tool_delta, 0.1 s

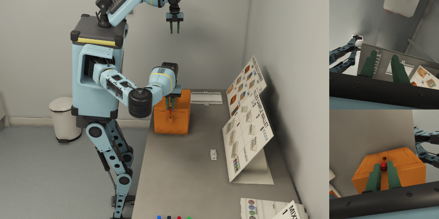R 12 853 1440, 0 100 0, -99 0 13, 14. L 55 680 2133, 1 100 0, 100 -1 -1, 32. Base. Camera 1036, -1 51 86, 100 2 0

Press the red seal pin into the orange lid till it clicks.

R494501512500500499486 L500500500
